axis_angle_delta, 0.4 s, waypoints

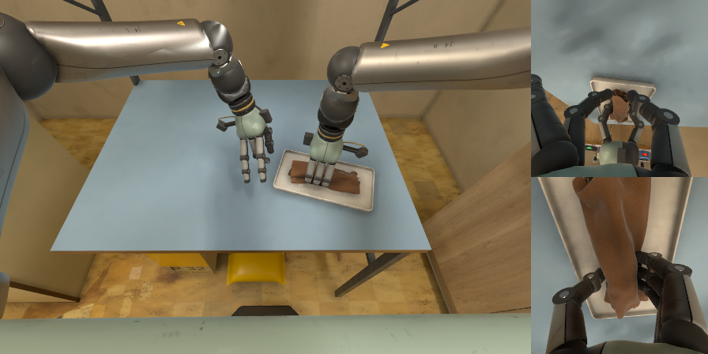R 527 -156 24, -3 0 -100, -95 30 3, 37, tips 0 -27 144, 23 28 146, 0 28 146, -23 28 146. L 558 -12 69, -17 -38 -91, 95 -29 -6, 19, tips 0 19 145, 23 -103 129, 0 -17 147, -23 -102 129. Base. Camera 128 -1 575, 57 -1 -82, -1 -100 0

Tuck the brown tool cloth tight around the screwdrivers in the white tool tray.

right position: 0.1 0.0 -0.1; rotation: 0.98 -0.21 0.02 0.5; gripper: 3.6; thumb: 0.0 0.0 0.0; index: 0.0 -0.2 0.0; middle: 0.0 -0.1 0.0; ring: 0.0 -0.1 0.0
left position: 0.0 -0.1 0.0; thumb: 0.0 0.0 0.0; index: 0.0 0.0 0.1; middle: 0.0 0.0 0.0; ring: 0.0 0.0 0.0
base: 0.0 0.0 0.0
